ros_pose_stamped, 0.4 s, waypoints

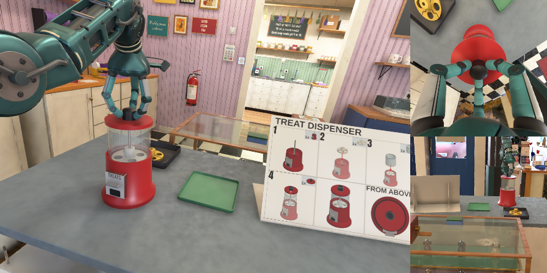R 613 -170 248, 1 0 -100, -100 2 -1, 32, tips 0 -24 152, 21 12 152, -21 12 152. Base. Camera 49 -312 410, 93 -10 -35, -6 -99 12
pose: {position: {x: 0.6128, y: -0.1700, z: 0.2484}, orientation: {x: -0.701, y: 0.713, z: -0.001, w: 0.003}}
gripper: {position: 0.0322}
thumb: {thumb_x: 0.0000, thumb_y: -0.0244, thumb_z: 0.1519}
index: {index_x: 0.0208, index_y: 0.0120, index_z: 0.1518}
middle: {middle_x: -0.0214, middle_y: 0.0124, middle_z: 0.1518}
base: {forward: 0.0000, left: 0.0000, turn_left: 0.000}

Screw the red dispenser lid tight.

pose: {position: {x: 0.6128, y: -0.1699, z: 0.2485}, orientation: {x: -0.857, y: 0.516, z: 0.002, w: -0.002}}
gripper: {position: 0.0417}
thumb: {thumb_x: 0.0000, thumb_y: -0.0303, thumb_z: 0.1517}
index: {index_x: 0.0264, index_y: 0.0149, index_z: 0.1521}
middle: {middle_x: -0.0262, middle_y: 0.0158, middle_z: 0.1519}
base: {forward: 0.0002, left: 0.0000, turn_left: 0.001}
